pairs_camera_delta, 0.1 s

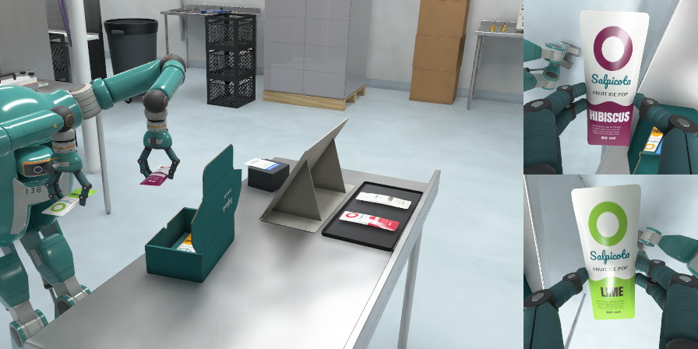R -540 69 1544, -1 93 37, -96 -11 24, 56, tips 0 -36 145, 12 37 146, -12 37 147. L -324 -3 1733, -1 93 37, 98 8 -18, 55, tips 0 36 145, 12 -37 147, -12 -36 147. Base. Camera 797, 1 -93 -37

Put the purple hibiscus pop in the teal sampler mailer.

R: position x=+1 y=+0 z=+0 grip=-15 thumb thumb_x=+0 thumb_y=+9 thumb_z=-2 index index_x=+0 index_y=-8 index_z=-1 middle middle_x=+0 middle_y=-8 middle_z=-1 | L: position x=+1 y=+0 z=+0 rotation rx=+0.1 ry=+0.0 rz=+0.1 grip=-15 thumb thumb_x=+0 thumb_y=-10 thumb_z=-2 index index_x=+0 index_y=+7 index_z=-1 middle middle_x=+0 middle_y=+8 middle_z=-1 | base forward=+18 left=-27 turn_left=+6.4
